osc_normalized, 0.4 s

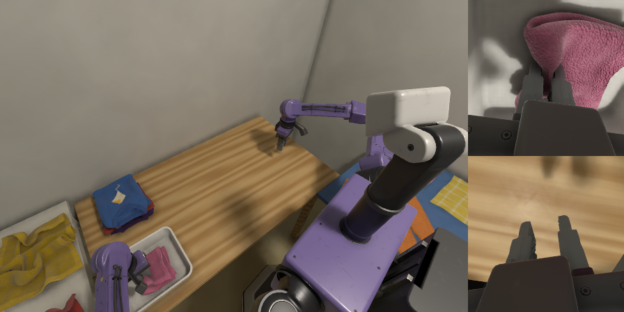R 477 -357 102, -1 5 -100, 22 -97 -6, 28. L 453 416 32, -2 -14 -99, -13 -98 14, 12. Base. Camera 86 362 865, 48 -48 -73, -70 -71 1

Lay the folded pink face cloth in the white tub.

[0.000, 0.000, 0.000, 0.000, 0.000, 0.000, 0.40, 0.000, 0.000, -0.008, 0.000, 0.000, 0.000, 0.54, 0.000, 0.000, 0.000]
